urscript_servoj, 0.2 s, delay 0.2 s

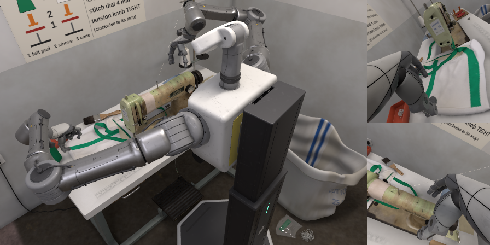R joints 74 75 -44 122 -94 89 -103, 488 -191 1108, -16 22 -96, 97 -13 -19, 89, tips 10 -1 133, 25 104 135, 7 104 135, -11 43 72. L joints 44 73 -43 91 122 -62 -61, 621 369 893, 3 -18 -98, -27 95 -18, 34, tips 14 -16 126, 16 -84 125, 6 -47 81, -11 -44 71. Torso joints 690. Base. Camera -370 647 1776, 53 -53 -66, -73 -68 -4
servoj([1.2937, 1.3164, -0.7735, 2.1372, -1.6428, 1.5507, -1.8061]) # right
rq_move(35) # right
set_thumb([0.010, -0.001, 0.133]) # right
set_index([0.025, 0.104, 0.135]) # right
set_middle([0.007, 0.104, 0.135]) # right
set_ring([-0.011, 0.043, 0.072]) # right
servoj([0.7666, 1.2710, -0.7490, 1.5837, 2.1344, -1.0814, -1.0585]) # left
rq_move(172) # left
set_thumb([0.014, -0.016, 0.126]) # left
set_index([0.016, -0.084, 0.125]) # left
set_middle([0.006, -0.047, 0.081]) # left
set_ring([-0.011, -0.044, 0.071]) # left
set_torso([0.690])
set_base([0.000, 0.000, 0.0000])

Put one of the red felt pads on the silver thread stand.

servoj([0.9834, 1.7061, -0.6975, 2.1610, -1.4760, 1.2983, -1.9794]) # right
rq_move(36) # right
set_thumb([0.010, -0.002, 0.133]) # right
set_index([0.025, 0.105, 0.135]) # right
set_ring([-0.011, 0.043, 0.071]) # right
servoj([0.6696, 1.3463, -0.8035, 1.5478, 2.0923, -1.0946, -1.2122]) # left
rq_move(207) # left
set_thumb([0.016, -0.026, 0.122]) # left
set_index([0.017, -0.075, 0.124]) # left
